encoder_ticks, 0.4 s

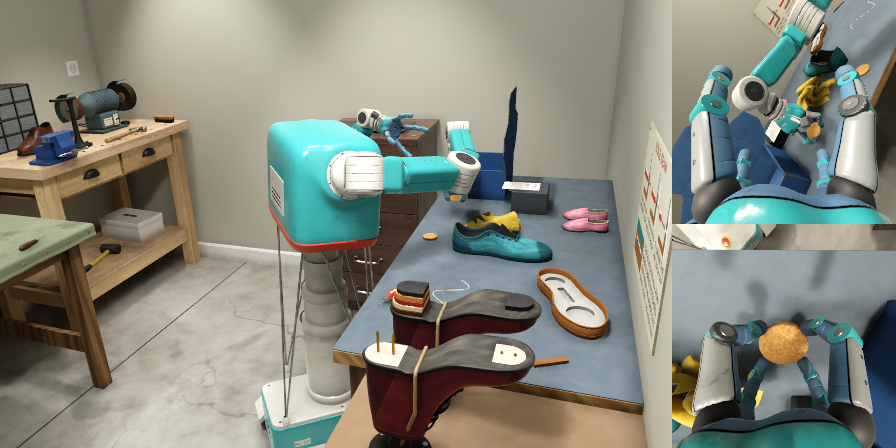R joints 85 6 -54 63 69 -102 62, 487 56 53, 0 0 -100, 99 11 0, 52, tips 0 -33 123, 32 0 123, 0 32 123, -33 0 123. L joints 23 40 13 137 -82 67 -111, 374 173 245, 33 -93 -16, -94 -31 -11, 126, tips 0 73 123, 73 0 123, 0 -73 123, -73 0 123. Torso joints 324. Base. Camera -372 -1543 668, 25 90 -36, 96 -29 -6
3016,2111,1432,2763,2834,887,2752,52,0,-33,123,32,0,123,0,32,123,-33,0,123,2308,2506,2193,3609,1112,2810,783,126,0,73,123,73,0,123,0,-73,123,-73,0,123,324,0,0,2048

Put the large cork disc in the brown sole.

3033,2131,1438,2785,2858,868,2762,37,0,-31,122,29,0,122,0,29,122,-30,0,122,2307,2506,2192,3610,1112,2810,783,126,0,73,123,73,0,123,0,-73,123,-73,0,123,324,0,0,2048
